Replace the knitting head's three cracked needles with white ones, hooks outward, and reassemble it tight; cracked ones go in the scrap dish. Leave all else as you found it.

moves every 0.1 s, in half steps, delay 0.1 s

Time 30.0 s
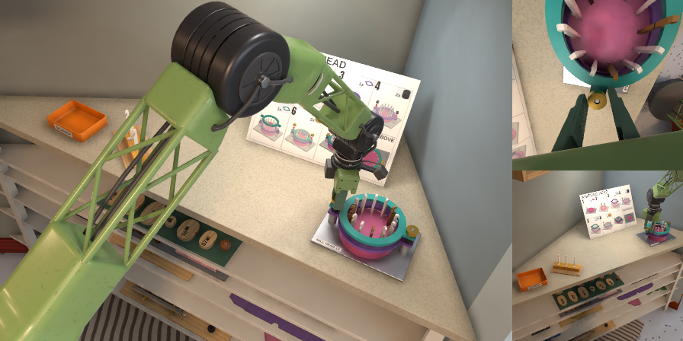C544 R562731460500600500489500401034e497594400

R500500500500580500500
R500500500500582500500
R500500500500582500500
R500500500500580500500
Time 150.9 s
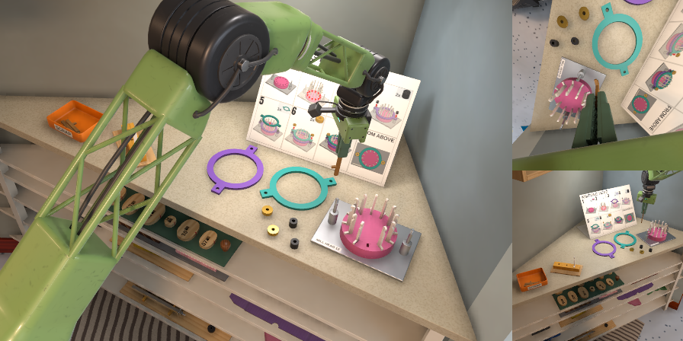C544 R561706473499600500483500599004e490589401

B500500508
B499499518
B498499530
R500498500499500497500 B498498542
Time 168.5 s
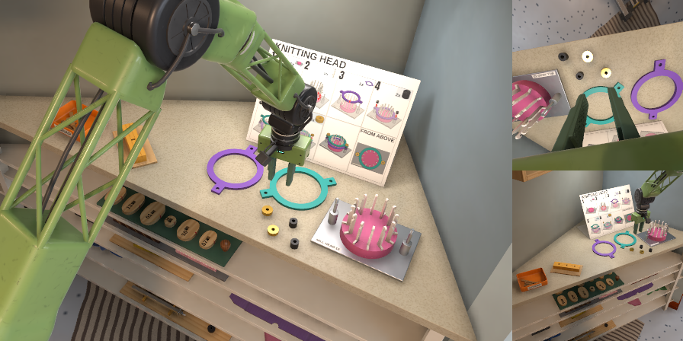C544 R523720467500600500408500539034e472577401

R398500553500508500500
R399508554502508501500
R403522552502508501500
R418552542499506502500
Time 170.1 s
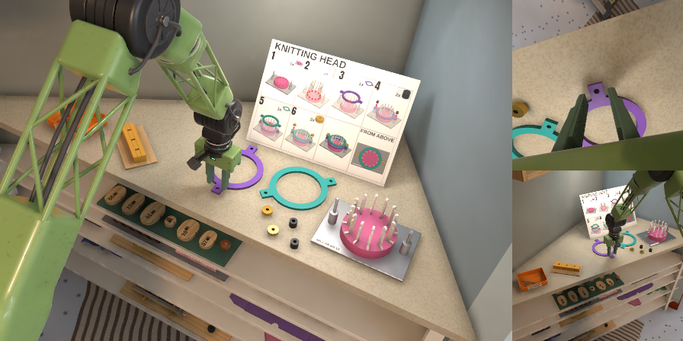C544 R488749487500600500412500548034e458592427

hold
R500500500
R500502500500500500480
hold
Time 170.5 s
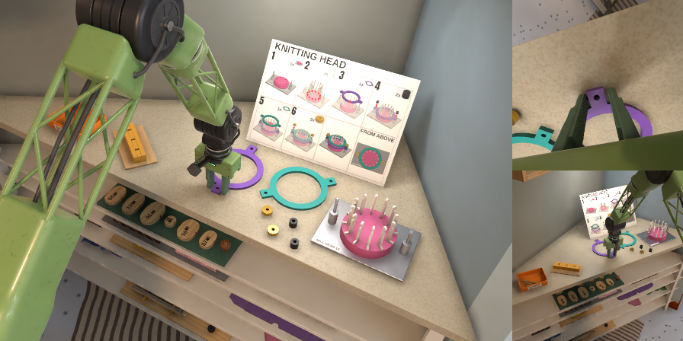C544 R488753487500600500412500548034e459594429

hold
hold
hold
hold
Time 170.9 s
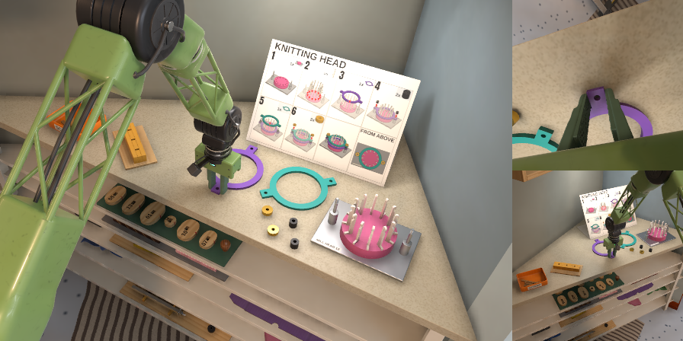C544 R488753487500600500412500548025e459594428

hold
hold
R500480500
R500454500
R500422500
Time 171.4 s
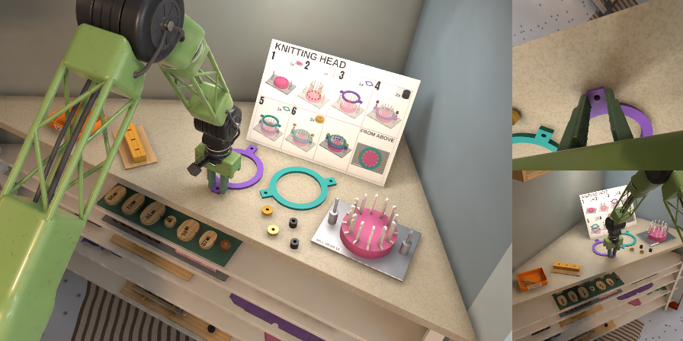C544 R488752487500600500412500548025e458593428

R504402497501502498500
R520392493500512500500
R543396485500526500500
R575426475500544500500
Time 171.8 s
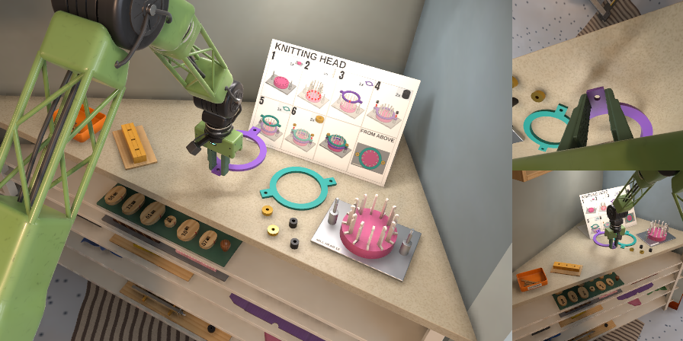C544 R489732486500600500414500552025e455582418

R598456467500558500500
R613484464500566500500
R617496461500568500500
R618500460501568498500
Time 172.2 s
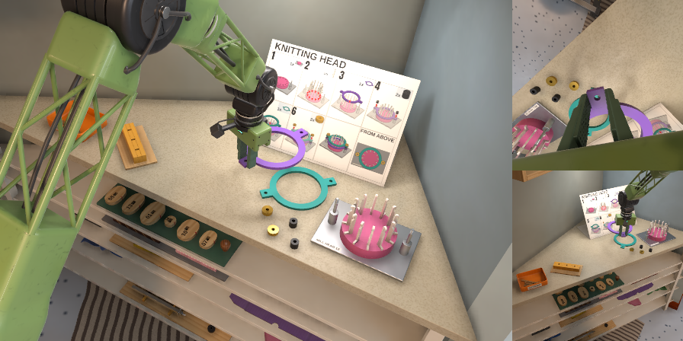C544 R509721479500600500442500581025e463578408

R618502460501568498500
R615498460501568498500
R615500460498568499500
R615500460498568499500
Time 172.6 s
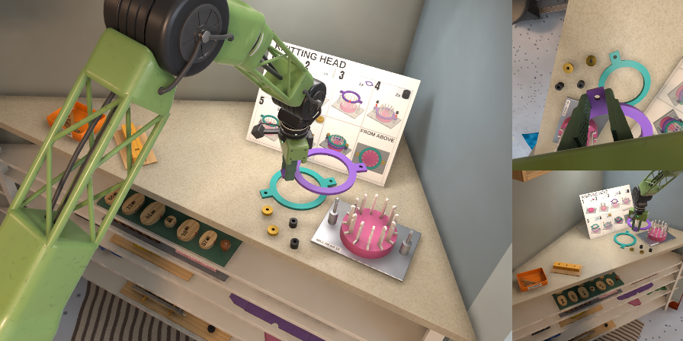C544 R534721470500600500490500600025e478582403

R612502461501566498500
R595508468501556498500
R570518477501540498500
R538514489499522497500
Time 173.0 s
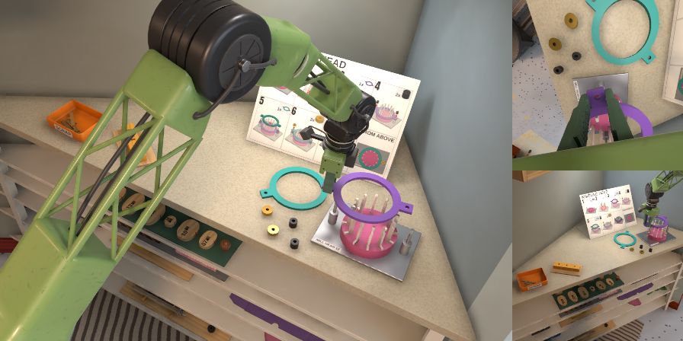C544 R557721461499600500538500593025e492588398

hold
R500500500
hold
R500502500
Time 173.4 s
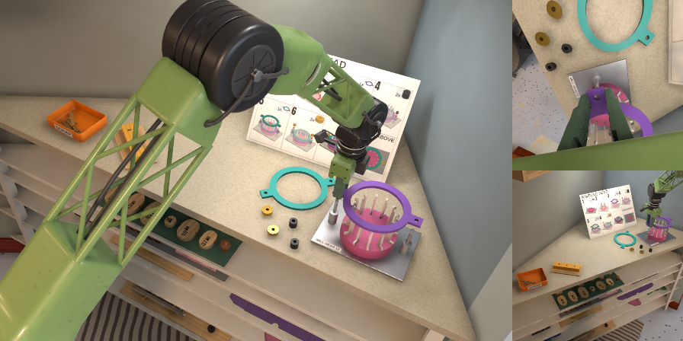C544 R562723460500600500547500588025e494590398

R500516500
R499532497
R499534497
R500524500
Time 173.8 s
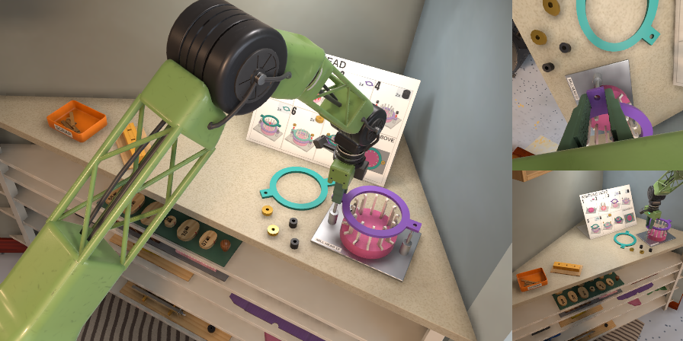C544 R562728460500600500547500589025e496592398

R500520500
R500524500
R503514499500498500500
hold
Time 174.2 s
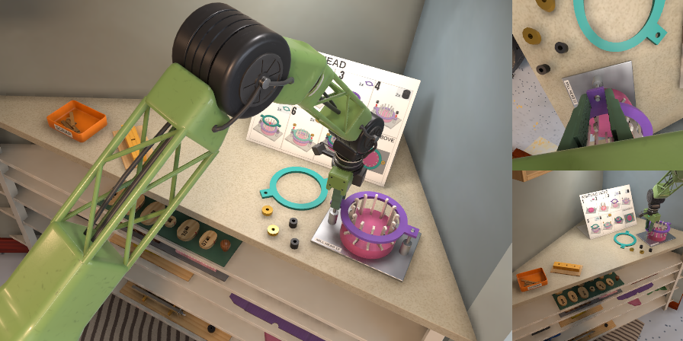C544 R562732460500600500547500589025e497594400

R500502500500500500500
R499504502500502500500
R497504501500500500500
R498504499500496500500
R501504498498500499500
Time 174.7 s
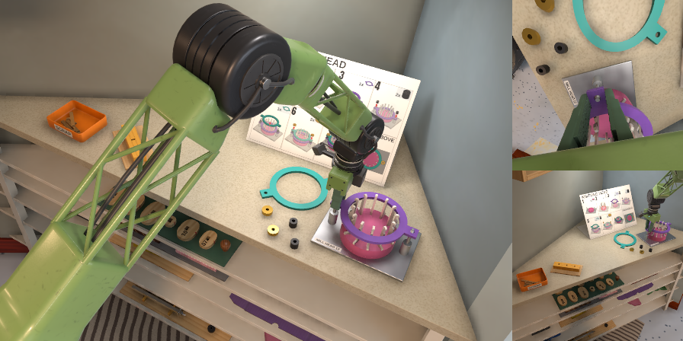C544 R562732460500600500547500588025e497594400

R501506498498504499500
R501510498500502500500
R500514500500498500500
hold
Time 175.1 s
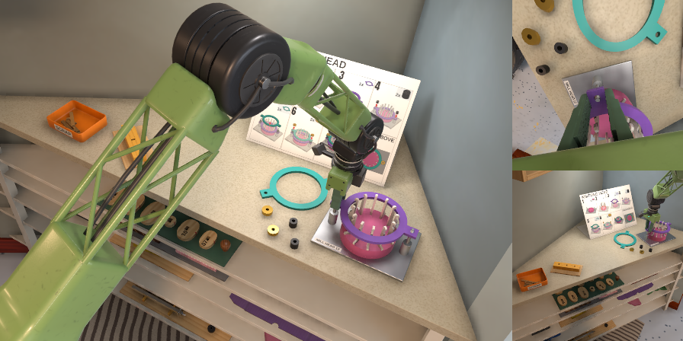C544 R562732460500600500547499588025e497594400

hold
R500506500
R500498500
hold
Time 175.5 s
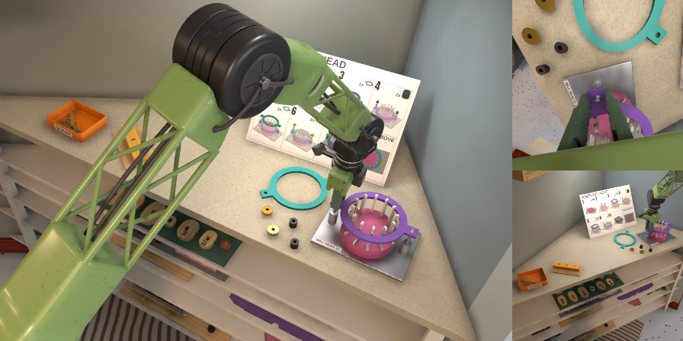C544 R562732460500600500547500588025e497594400

R501502503
R502502501500498500500
R502502501500496500500
R499500502500500500500
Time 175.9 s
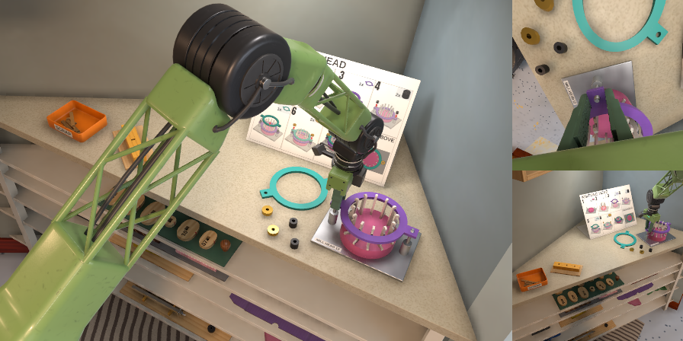C544 R562733460500600500547500588025e497595400

R498502504500504500500
R497500501500500500500
R499500497500494500500
R501500498500498500500
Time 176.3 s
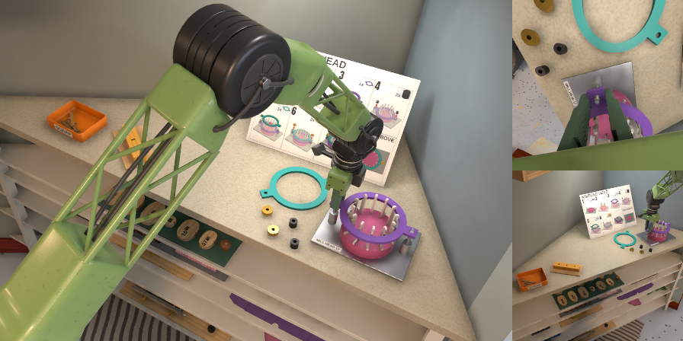C544 R562733460500600500547500588025e497595400

R503502499500504500500
R503506499500502500500
R500508500
R500504500500498500500
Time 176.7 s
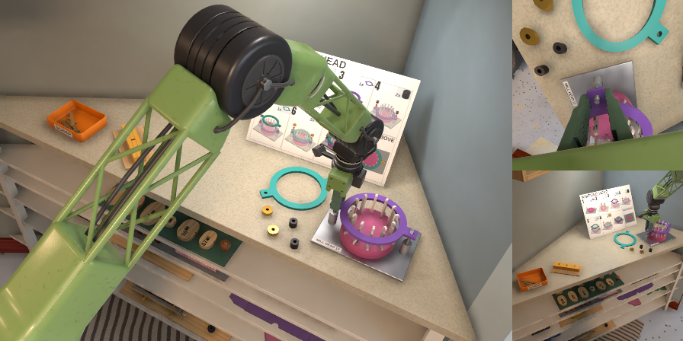C544 R562734460500600500547500588025e498595400

hold
hold
hold
R500518500
R500534500
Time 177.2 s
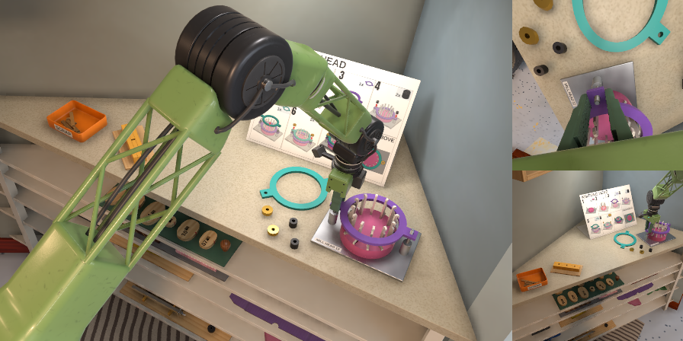C544 R562734460500600500547500588025e498595401

R500536500
R500524500500500500510
R500512500500500500509
hold
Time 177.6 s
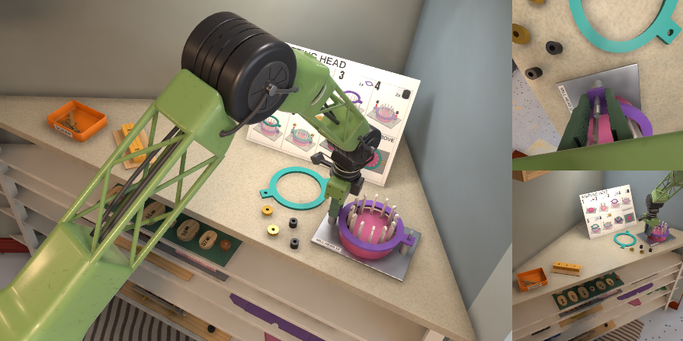C544 R562741460500600500547500588025e500599402

hold
R500500500
hold
hold
R500478500
